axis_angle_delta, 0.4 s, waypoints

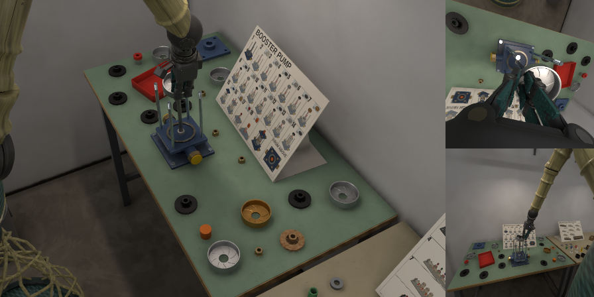R 628 -307 256, 15 21 -97, 58 78 25, 11. Base. Camera -225 -954 1112, 60 36 -71, 52 -86 0

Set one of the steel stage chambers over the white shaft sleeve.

position: -0.1 0.0 -9.6; rotation: 0.65 -0.75 -0.11 0.3; gripper: 0.0
base: 0.0 0.0 0.0
